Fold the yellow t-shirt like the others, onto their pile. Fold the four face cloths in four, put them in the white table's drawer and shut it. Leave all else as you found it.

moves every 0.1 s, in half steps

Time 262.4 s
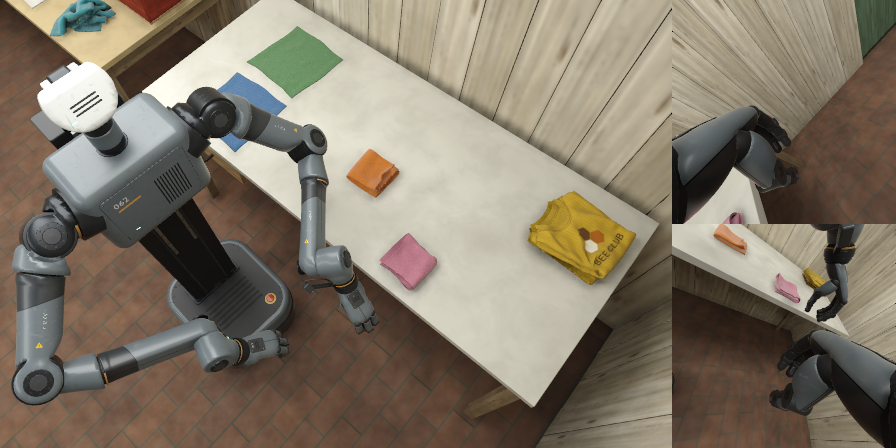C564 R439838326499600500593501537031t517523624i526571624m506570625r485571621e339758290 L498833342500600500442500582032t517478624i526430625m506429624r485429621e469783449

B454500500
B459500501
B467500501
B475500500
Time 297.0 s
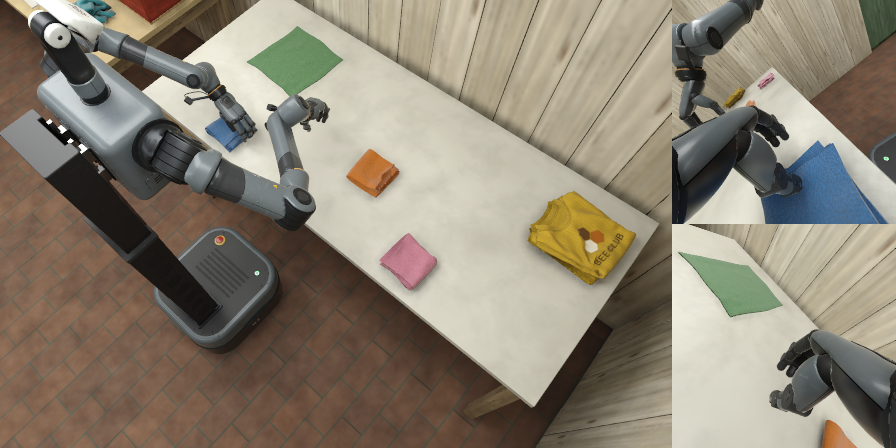C564 R465833506500600500544500590032t517523623i526571625m506570624r485571621e463772395 L404847507514598486427520566054t517488624i527417625m506417625r484420621e301764541

L536490471505494506500t500495500i500503500r500502500
L522480489507488508500t501486498i499508499m500505499r500502500
L515468505505486506500t500497500i500504500m500505500
L515460514504484505500t500492500i500505500m500504500r500503500
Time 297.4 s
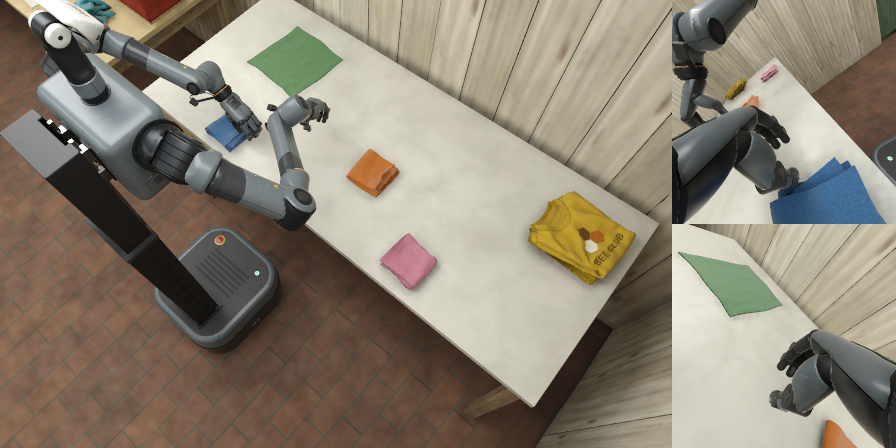C564 R466833506500600500544500590032t517523623i526571625m506570624r485571621e463772394 L409841506510599491421514560041t517480623i526423624m506422624r485422621e305766541

L514458519505484503500t499503501i500501501
L513464518504488505500t500497500i500503500m500501500
L509478511501494502500t500504500i500500501m500501500
Li500499500
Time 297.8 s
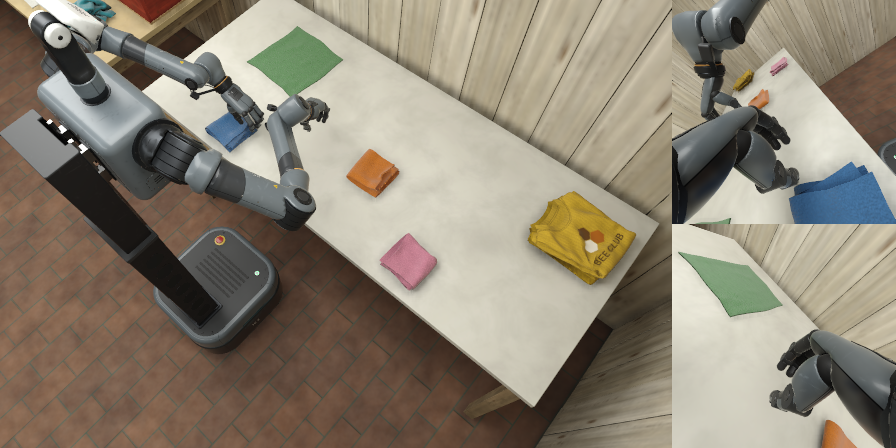C564 R466833506500600500544500590032t517523623i526571625m506570624r485571621e463772395 L411835509509599494417511554039t517480623i526425625m506423624r485423621e304765542

Lt500503500i500499500
hold
L498500504500498500500m500501500r500501500
L496498517501492502500
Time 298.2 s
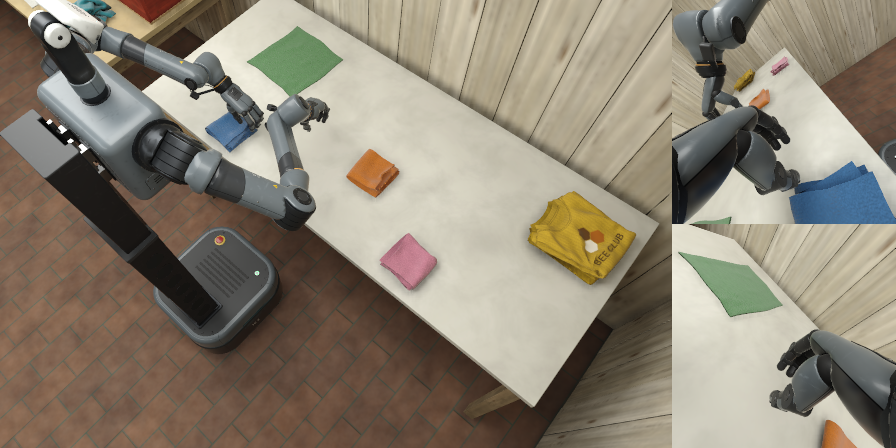C564 R465833506500600500544500590032t517523623i526571625m506570624r485571621e463772395 L411835509509599494416511554041t517482623i526424625m506424624r485424621e304765542

L494494529501486502500i500501500m500499500
R500500503 L490492540500482500500t500499500m500501500
R497500505 L490494546500480500500t500499500m500500501r500501499
R497500508 L489494552500476503500t500496500i500503500m500502500
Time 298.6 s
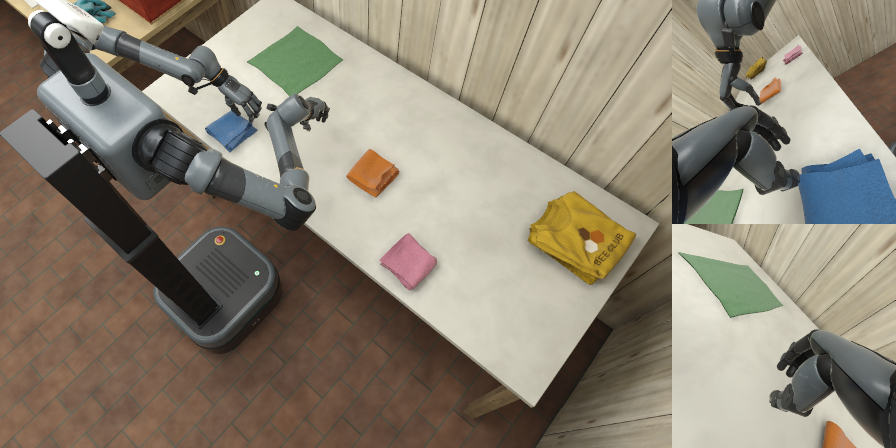C564 R465833507500600500544500590032t517523623i526571625m506570624r485571621e463773395 L409834518509599495409510541040t517481623i526425625m506424625r485425621e299763541

R496500511 L490494556500474503500t500498500i500501500m500502500r500502500
R496500514 L490494562501472502500t500496499i500503499
R493500517 L491494566501472502500t500501500i500501500
R491498521 L491496569501470502500t500500501m500501500r500501500
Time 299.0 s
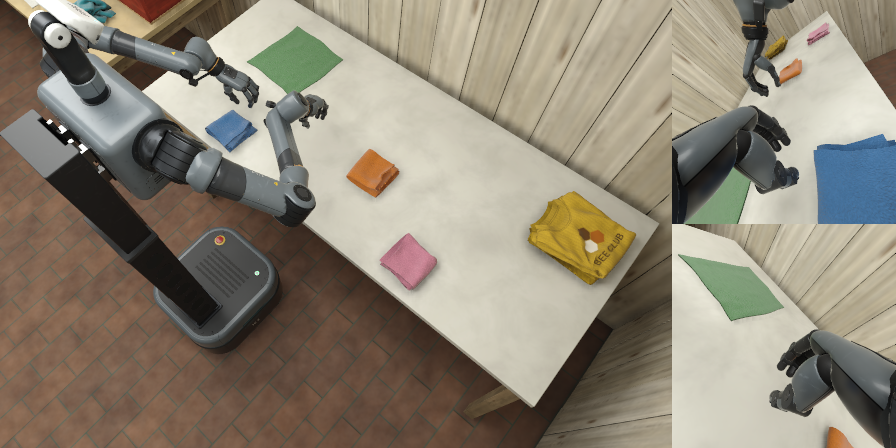C564 R464833510500600500544500590032t517523623i526571625m506570624r485571621e463774398 L407832532508600497403509521035t517479623i526428625m506426625r485426621e295762540

R493498525 L492496573501468502500t500500501m500502500r500501500
R491500529 L492498576501466504500t500496500i500502500r500501500
R489500533 L493498577501464504500t500498500i500501500m500502500r500502500
R488500535 L496498578501464502500i500501500
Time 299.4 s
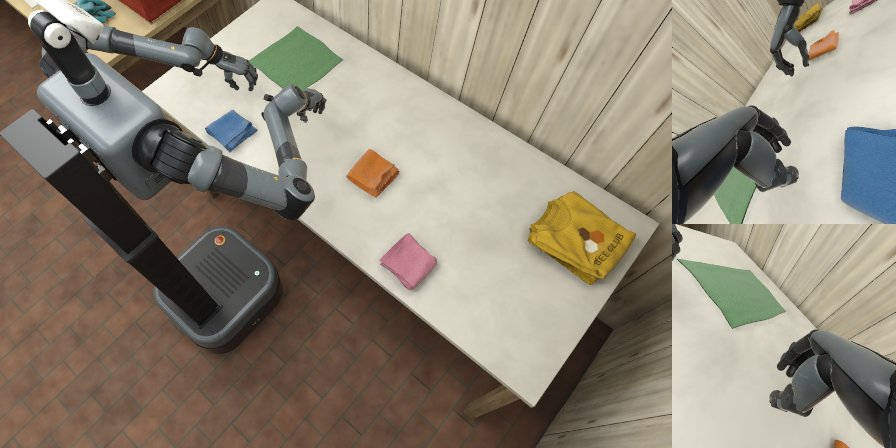C564 R462833516500600500544500590032t517523623i526571625m506570624r485571621e462776404 L406832547506600499400506499032t517477624i526429625m506428625r485428621e293762539

R486500536 L497500579501464502500i500501500m500501500
R484500540 L499500581503464503500r500501500
R481502545 L500502582501468504500e517508504
R475506559500500500500 L503506585500470503500e524506506
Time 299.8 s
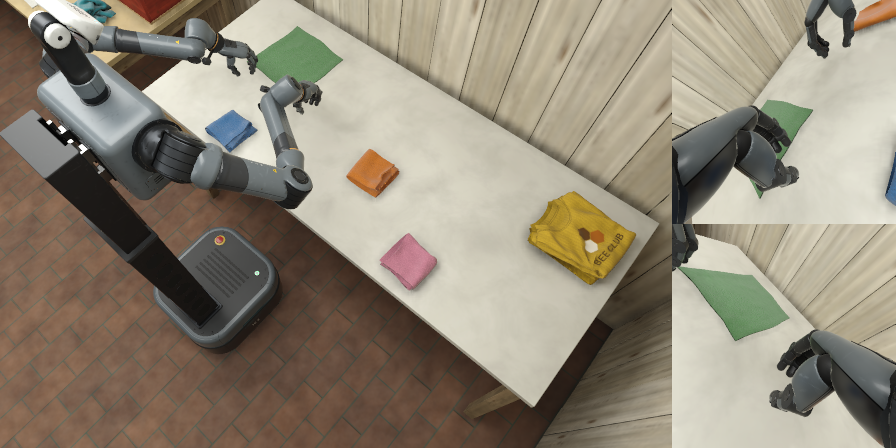C564 R458834526500600500544500590032t517523623i526571625m506570624r485571621e460778413 L406832567504600501405504471031t517477624i526430625m506429625r485429621e295765538

R471510570 L505512585500472503500e531512505
R465516581500502500500 L504520584500472503500e535516504
R462520584 L506522580500472503500
R462522581 L506524574500474503500
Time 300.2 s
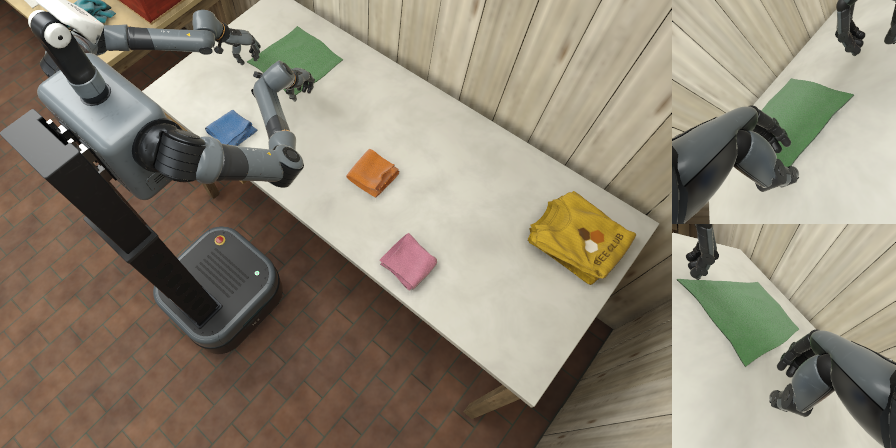C564 R452837541500600499544501590032t517523623i526571625m506570624r485571621e454780430 L407836582502600500412501453031t517477624i526430625m506429625r485429621e302768540

R466522574 L508524564500476503500
R471522567500502500500 L509526553501478502500
R476524558 L508526543501482502500
R481528548 L508526533501488502500
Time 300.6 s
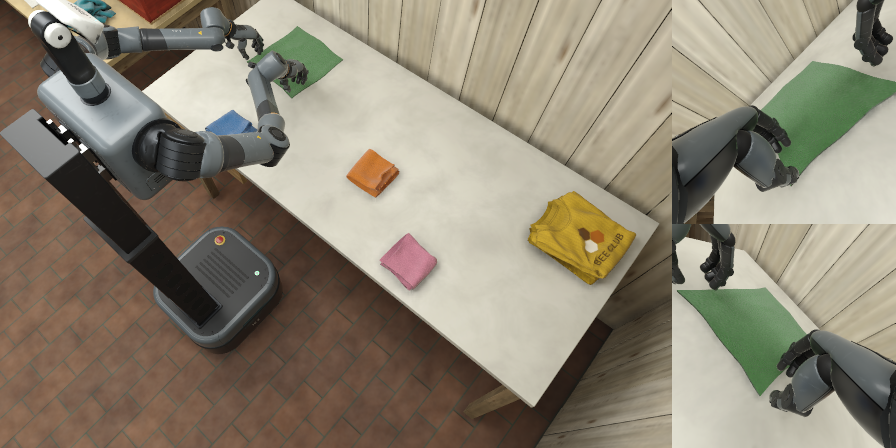C564 R445842558500600499545501589032t517523623i526571625m506570624r485571621e444779446 L409842596500600499421499439031t517477624i526430625m506429625r485429621e312771539

R486532542 L507528526500490500500
R489532536 L507530523502492499500
R491530529 L506528519502494499500
R494518518 L502516509501496502500
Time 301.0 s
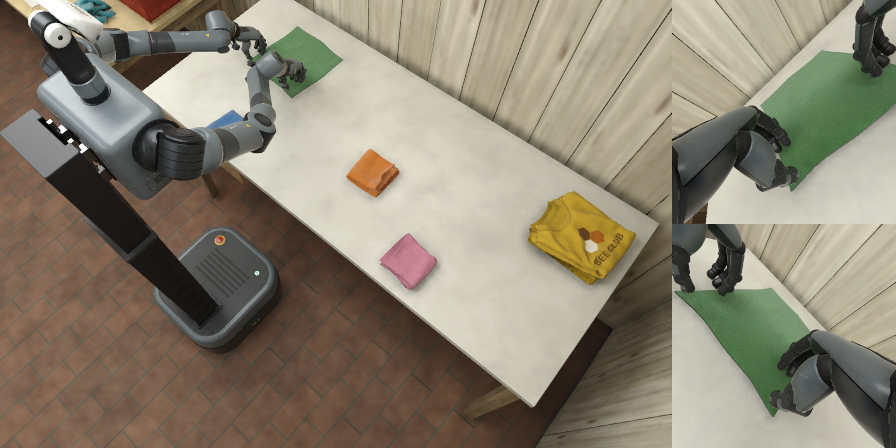C564 R443849565500600499545501589032t517523623i526571625m506570624r485571621e434776456 L410849600500600499424500435031t517477624i526430625m506429625r485429621e318774538

L500504503
L500498500
hold
hold
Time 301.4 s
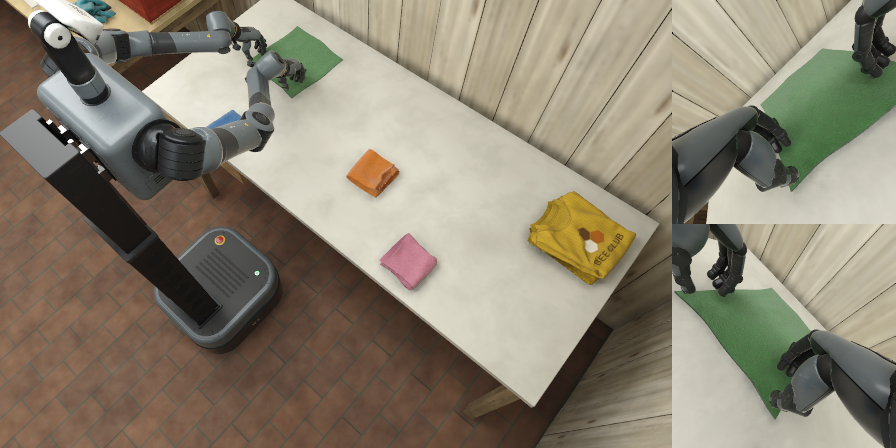C564 R443849565500600500545500589032t517523623i526571625m506570624r485571621e433776457 L410849600499600500425499434031t517477624i526430625m506429625r485429621e319774538

hold
R502508499 L501508502
R504516499501500502500 L503516500
R506520498 L506520500500500497500
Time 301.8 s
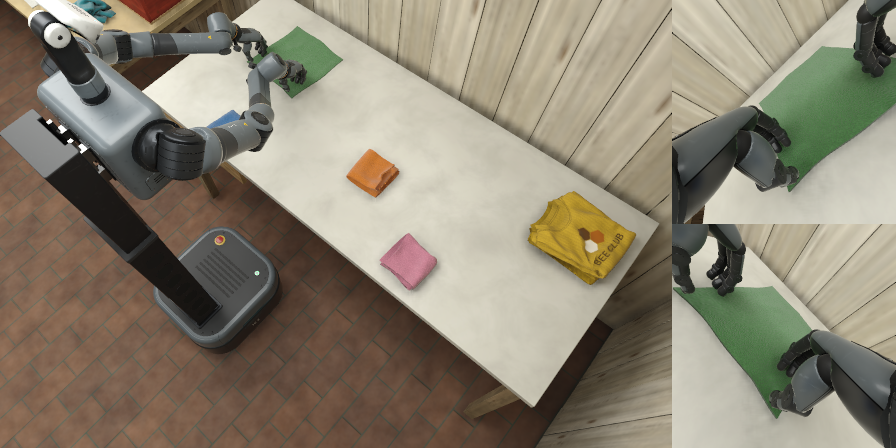C564 R444851565500600500545500589032t517523623i526571625m506570624r485571621e432776457 L410851600500600500425500434031t517477624i526430625m506429625r485429621e320775538

R506518498 L506520500
R502512499
L500504500
hold
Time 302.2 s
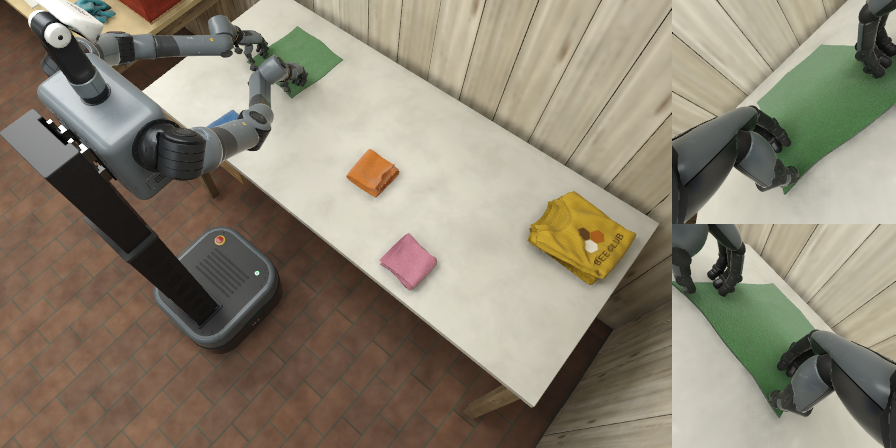C564 R444853565500600500545500589032t517523623i526571625m506570624r485571621e430776457 L411853601501600500425500434031t517477624i526430625m506429625r485429621e322776537

hold
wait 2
R503500500
hold
hold
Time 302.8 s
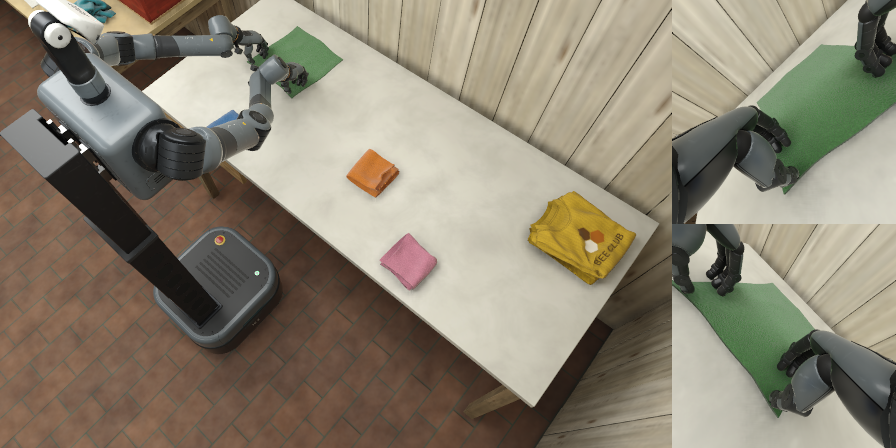C564 R444853565500600500545500589032t517523623i526571625m506570624r485571621e430776458 L411853601501600500425500434031t517477624i526430625m506429625r485429621e322776537

hold
R500502500
R500504500 L500504500
R500506500 L500506500
R500508500 L500506500
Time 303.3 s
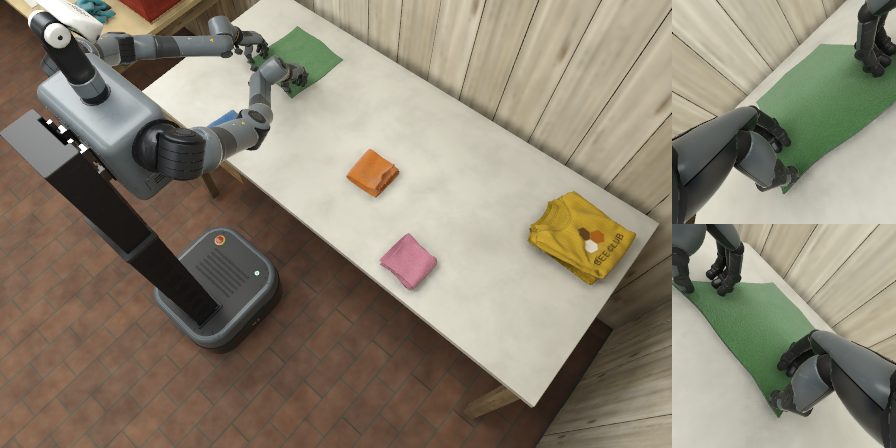C564 R444854565500600500545500589031t517523623i526570625m506570624r485571621e430776458 L411854601501600500425500434031t517478624i526430625m506429625r485429621e322776537

R500510500 L500508500
hold
Ri500501500
Rm500501501 Lt500499499
hold
R499508498i500501500m500502501 Li500499500
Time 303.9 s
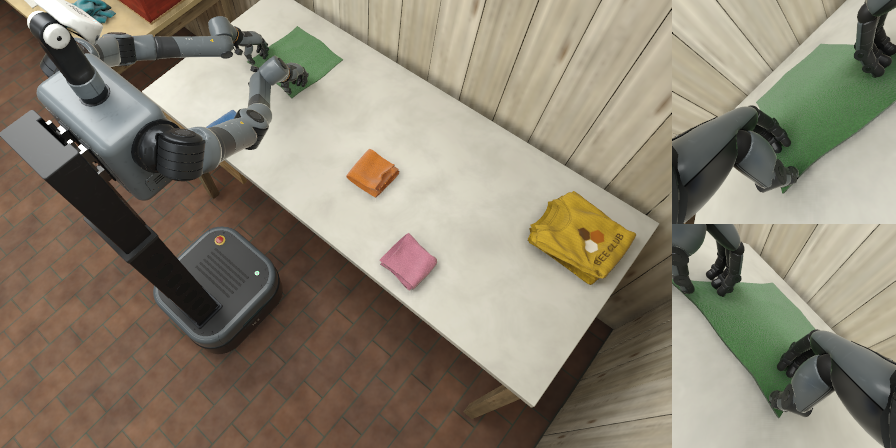C564 R445854565500600501545499589031t517522623i526570625m506570624r485571621e429776459 L411854601501600500425501434031t517477624i526430625m506429624r485429621e323776537

hold
Rt500501501i500501500
R500508500t500501500m500501500r500496500 Li500501500r500504500
R501508502t501510498i500495499m500497499r501494500 L501508502t501491499i500506499m500503500r501506500
R503510503t502522494i499488497m500493498r501494500 L503508503t502479495i499512497m500506498
R504508505t503533488i498481495m500490497 L504508505t503467488i498519494m500510497
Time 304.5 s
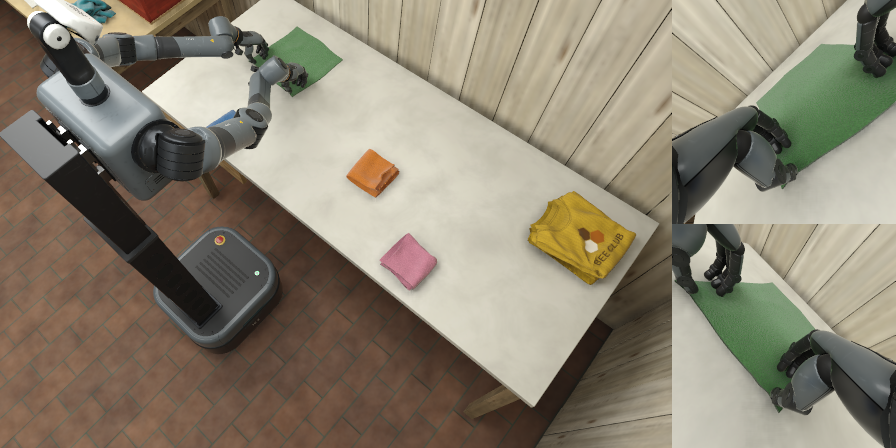C564 R445854566500600501545499589020t517531622i525566624m506567623r486566621e428776459 L411854601501600500425501434019t518469622i525434624m506432624r486434621e323776537

R503508503t503530487i499482494m500490497r500497500 L504508505t503469487i498519494m500511497r500503500
R503506503i499486495m500492498r500497500 L501506504i499514495m500509498r500504500
R504506502t503520491i499485495m500492499r500496500 L500506503i499515495r500504500
R504508502 L503508503t503479490i499517494m500507498r500504500
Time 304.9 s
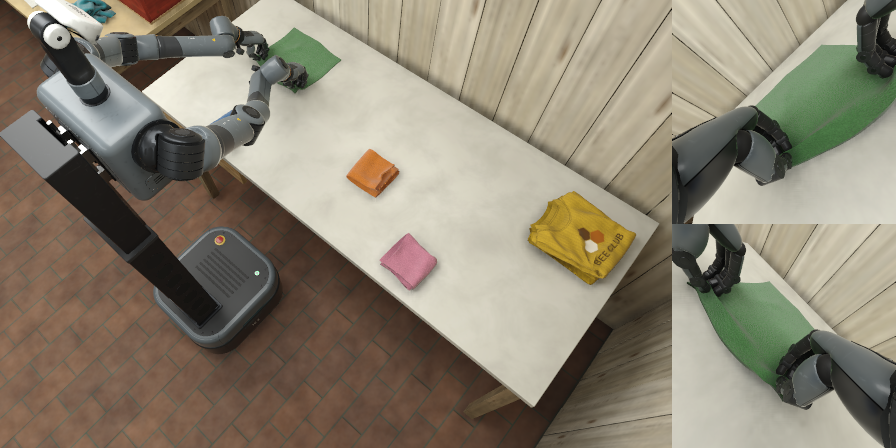C564 R445855567500600501545500589001t518543619i525560623m506561622r486562621e426774461 L412855601501600500425501434001t518457619i525440623m506440622r486438621e325776537

R505508503t503521490i499483494m500492498r500496500 L504510505t503479489m500507498r500504500
R505510503t503523488i498482493m500491497r500496500 L504510507t503477489i498519494m500508498r500504500
R505510503i498481493m500491497 L504510507i498519493
R507510505m500491497r500497500 L504510507t503476488m500508497r500502500
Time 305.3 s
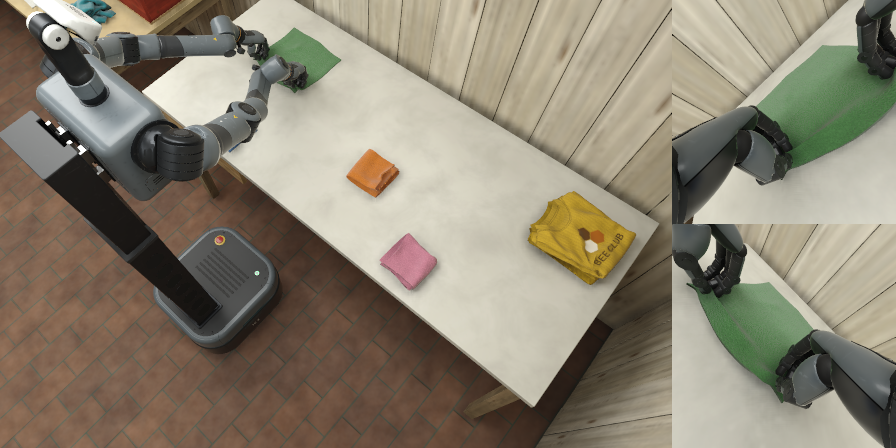C564 R446855567500600501545499589000t518543619i525560623m506559623r487557621e424773463 L413854602501600500425501434000t518458620i525441624m506442623r487443621e327776537

Rt503524488m500491497 Lt503474487i498520492m500509497r500503500
R504510502t503525487i498481492m500491496r500498500
Rt503526487i498480492m500491496
Lt504473486i498522491m500509496r500502500
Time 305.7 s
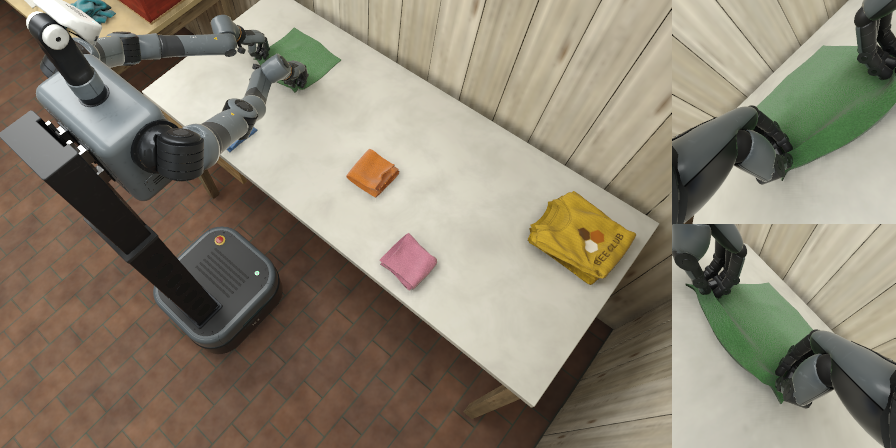C564 R446854568500600501545499589000t518543620i525559624m506558623r487555621e422772464 L413854602501600500425501434000t518458620i525441624m506442624r487445621e327776537

Rm500490496r500499500
Rt504527486
Ri498479491m500489496r500498500 Lm500510496
L500512503t504472486
Rt504528485 Lt504472485
R503504497500500500500i498478490m500489495 L497504500500500500500t504471485i498522490r500501500
R499488493503502497500r500499500e557522461 L493490495503500497500i498523490m500510495
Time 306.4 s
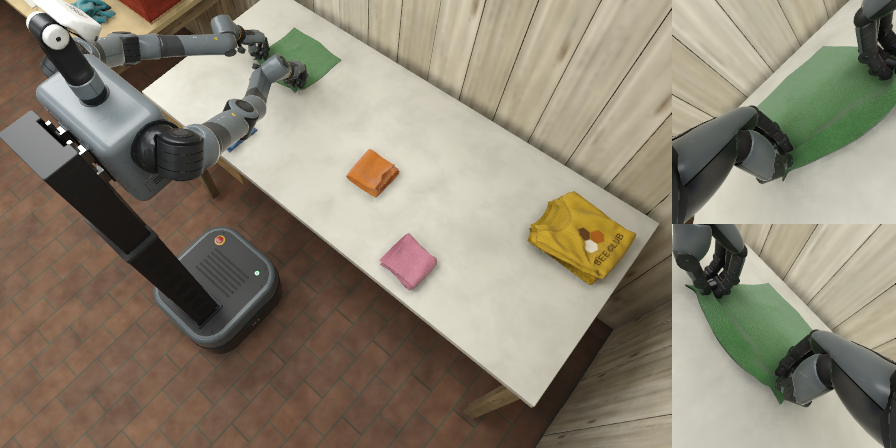C564 R446854568500600501545499589000t518543621i525559625m506557624r487553621e424773463 L413854602501600501425501434000t518458621i525441625m506443624r487447621e326776537

R492472488506502495500m500489495e570524450 L488474489507500496500
R486462481508500491500t504529485e560520450 L484460482510500494500r500501500
R482456476509500489500 L479456476511500491500t504471484m500511495
R476460473511500491500m500488495 L475460471511500491500i498524489
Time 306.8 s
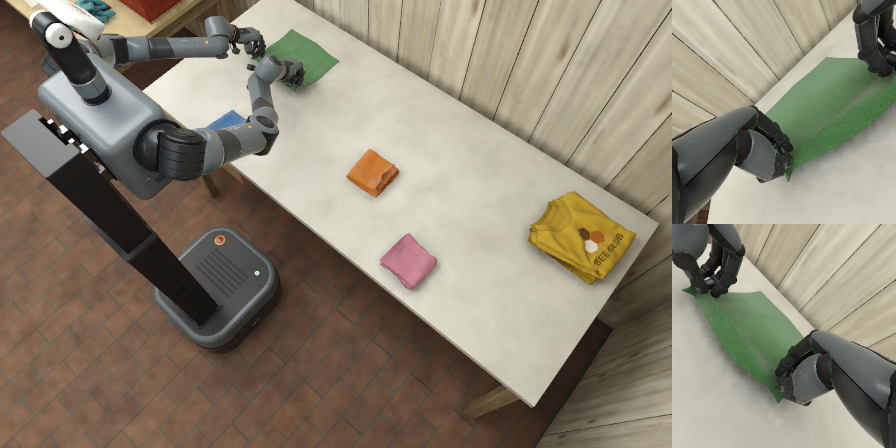C564 R444847565506600507545491589000t518543621i525559625m506557624r487552621e437778453 L411847599506600507425509435000t518458621i525440625m506443624r487448621e315777536

R472466468511500491500t504529484i498477490r500499500 L470466468509500492500
R469474464509500492500 L464472462508500493500
R465476459508500493500m500487494 L461476455508500493500
R458478452508500493500i498477489r500499500 L454478447509500492500
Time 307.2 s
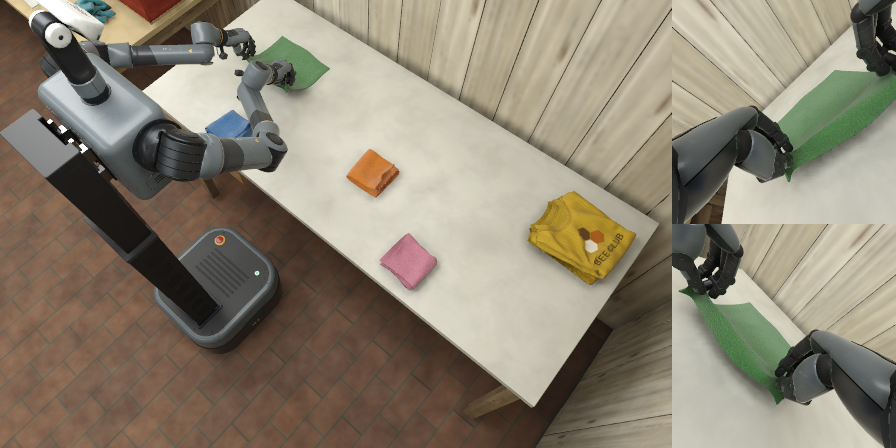C564 R437841557512598514545482588000t517543621i524558625m506557625r487551621e442783442 L403840591511598514426518435000t518458621i525440625m506443624r487448621e300779531

R455482449508500493500t505530483 L450484443509500492500
R457490447506500492500 L450490443508502493500
R457496450 L453496446
R459500453502500499500 L455498449502500499500
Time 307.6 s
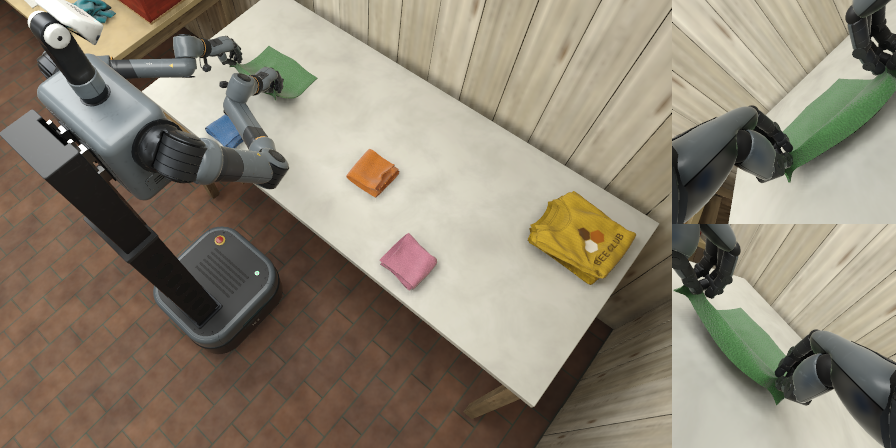C564 R428838547517597519544476587000t517543621i524558625m506557625r487550621e443788432 L394837581516597519426525437000t518458621i525440625m506443624r487448621e286780521

R461500455 L458500452e454490468
R462500456 L461500452
R465500459 L463500455
R469500464 L466500461
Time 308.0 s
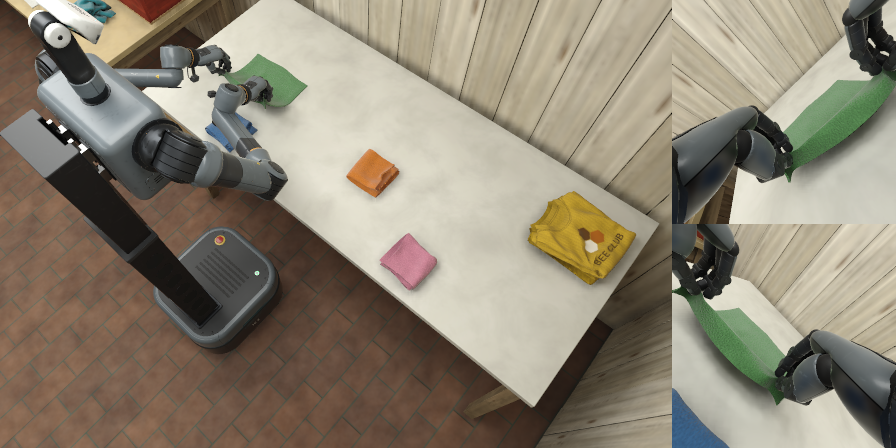C564 R419837537516597520544475586000t517543621i524558625m506557625r487550621e441791425 L384837569516597519427525437000t518458621i525440625m506443624r487448621e276779513

R472500468 L471500467
R475500471 L474502470
R482502479 L482500479
hold
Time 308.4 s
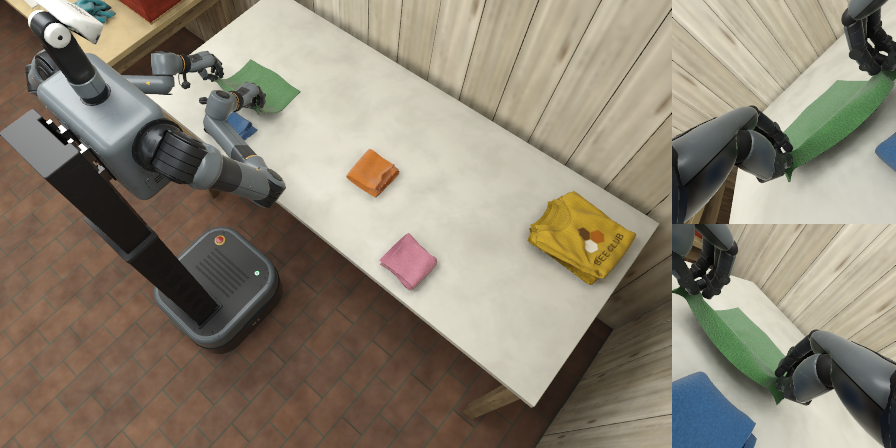C564 R414837531516597519544475586000t517543621i524558625m506557625r487550621e440793421 L379837563516597519427525437000t518458621i525440625m506443624r487448621e270777508

hold
hold
L500502500
hold
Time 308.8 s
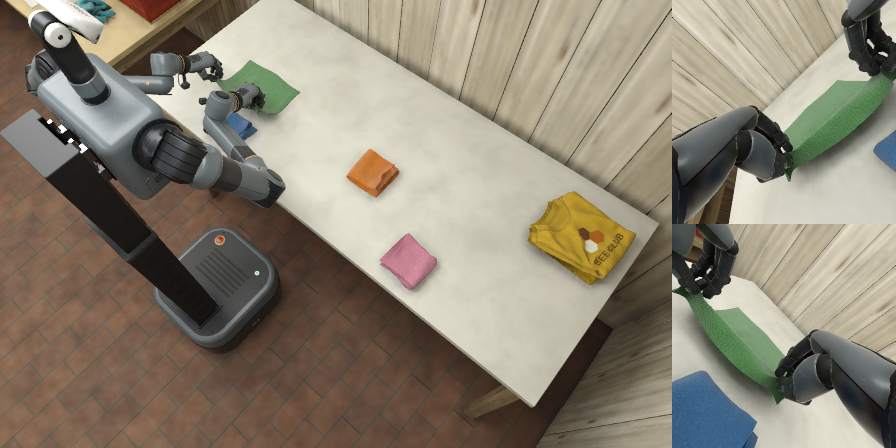C564 R414837531516597519544475587000t517543621i524558625m506557625r487550621e440793421 L379837563516597519427525437000t518458621i525440625m506443624r487448621e270777508

hold
R508494509495500504500e509492513 L508496509495500504500
R518492521491500508500 L517494520491500508500
R526492530485500510500 L525492529486500512500
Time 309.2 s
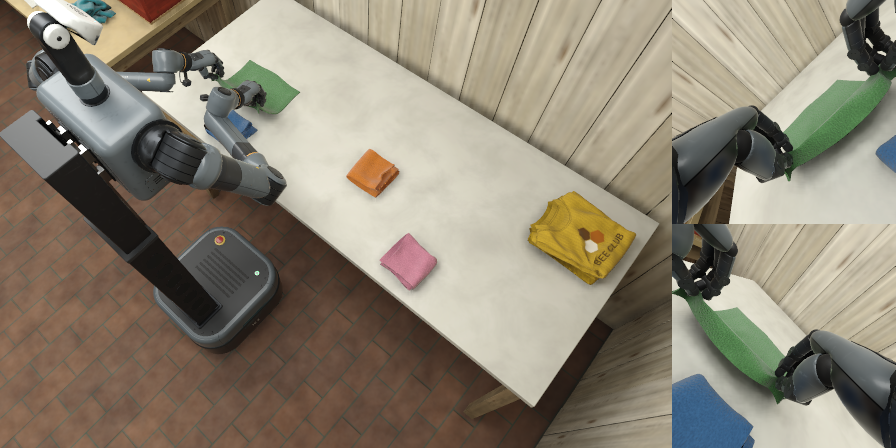C564 R414836532515597517544478587000t517543621i524558625m506557625r487550621e441792424 L379836564515597517426522436000t518458621i525440625m506443624r487448621e272776513

R529494533484498512500 L528494532485500513500
R531494536483498514500 L530492535483500514500
R531496539483500517500 L531494536482500516500
R534498542480500517500 L534500539480500517500
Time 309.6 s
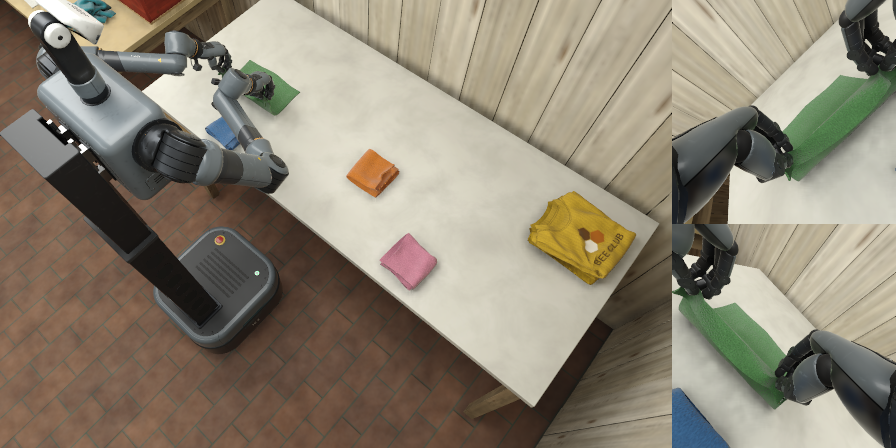C564 R421836540503600503545495589000t517543621i524558625m506557625r487550621e442788432 L386835571503600504425505434000t518458621i525440625m506443624r487448621e282771526

R537506545479500518500 L535506544479500518500e567482559
R537516545479500518500 L537516545476500518500
R534524542480500520500 L534524542478500517500t504470484
R530528535482500519500i498477490 L530528535480500517500
